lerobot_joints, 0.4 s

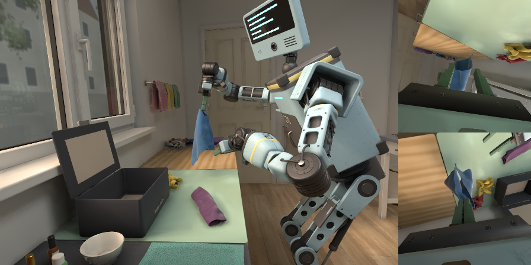R joints 121 28 -68 98 90 -100 66, 522 -91 343, 20 17 -96, -8 98 16, 2. L joints 51 47 -48 134 38 -44 14, 437 64 141, 51 -73 -45, 82 57 0, 46. Torso joints 409. Base. Camera 396 1146 389, 12 -98 -14, -99 -12 -5
{"right_j1.pos": 121.3, "right_j2.pos": 28.3, "right_j3.pos": -68.1, "right_j4.pos": 98.2, "right_j5.pos": 90.0, "right_j6.pos": -100.1, "right_j7.pos": 66.2, "right_grip.pos": 1, "left_j1.pos": 50.9, "left_j2.pos": 46.5, "left_j3.pos": -47.9, "left_j4.pos": 133.9, "left_j5.pos": 38.4, "left_j6.pos": -44.5, "left_j7.pos": 14.2, "left_grip.pos": 41, "t1.pos": 409.3, "forward.pos": 0.0, "left.pos": 0.0, "turn_left.pos": 0.0}

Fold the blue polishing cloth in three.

{"right_j1.pos": 121.1, "right_j2.pos": 28.1, "right_j3.pos": -67.9, "right_j4.pos": 97.7, "right_j5.pos": 89.5, "right_j6.pos": -100.1, "right_j7.pos": 82.5, "right_grip.pos": 0, "left_j1.pos": 45.4, "left_j2.pos": 40.8, "left_j3.pos": -45.9, "left_j4.pos": 137.3, "left_j5.pos": 24.1, "left_j6.pos": -51.3, "left_j7.pos": 22.2, "left_grip.pos": 41, "t1.pos": 409.3, "forward.pos": 0.0, "left.pos": 0.2, "turn_left.pos": 0.0}
